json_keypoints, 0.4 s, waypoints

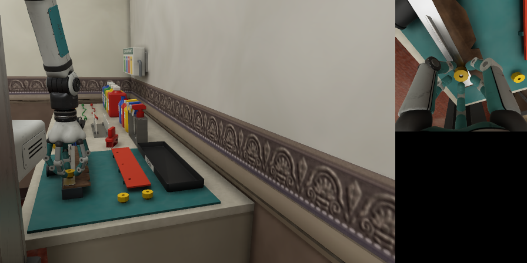R 409 -89 79, 0 0 -100, -93 -37 0, 41, tips 0 -29 146, 27 -9 147, 17 23 147, -17 23 147, -27 -9 146. Camera -502 -309 411, 96 -17 -23, -17 -99 3
{"arm": {"points": [409.1, -89.7, 198.8, 437.4, -77.9, 78.9, 380.9, -100.7, 78.8], "thumb": [0.0, -28.8, 146.3], "index": [27.3, -8.8, 146.8], "middle": [16.5, 22.8, 146.8], "ring": [-16.7, 22.9, 146.5], "little": [-27.4, -8.8, 146.3]}}

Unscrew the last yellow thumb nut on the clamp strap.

{"arm": {"points": [409.0, -88.9, 192.0, 437.6, -89.4, 72.0, 380.2, -87.6, 72.0], "thumb": [0.0, -26.8, 146.2], "index": [24.4, -7.8, 146.8], "middle": [14.5, 19.8, 146.8], "ring": [-14.7, 21.0, 146.5], "little": [-25.4, -7.8, 146.3]}}
